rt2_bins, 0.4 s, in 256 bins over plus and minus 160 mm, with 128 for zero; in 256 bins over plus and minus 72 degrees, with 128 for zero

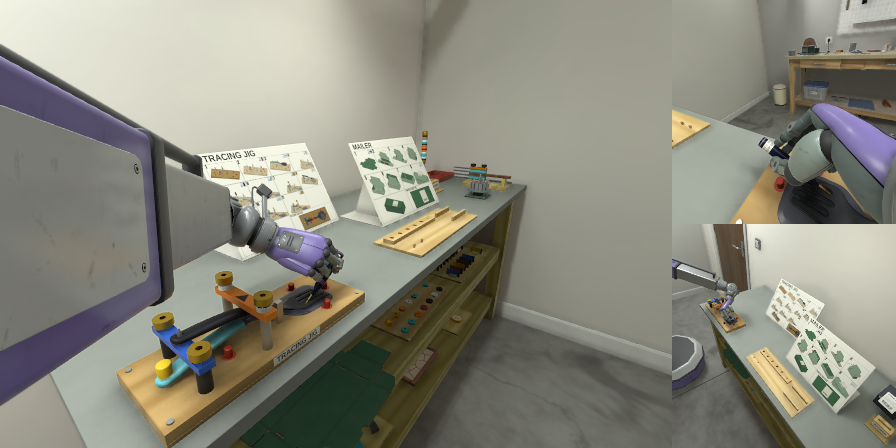R 306 -701 80, -16 -67 -73, -99 9 13, 11, tips 16 32 122, 23 60 122, 6 57 123, -8 28 64, -17 31 56. Base. Camera 42 -193 358, 42 -85 -32, -90 -44 -1

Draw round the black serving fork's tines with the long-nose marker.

0 124 121 127 127 128 128 254 128 128 128 128 128 128 128 128 128 128 128 128 128 128 128 128 128 128
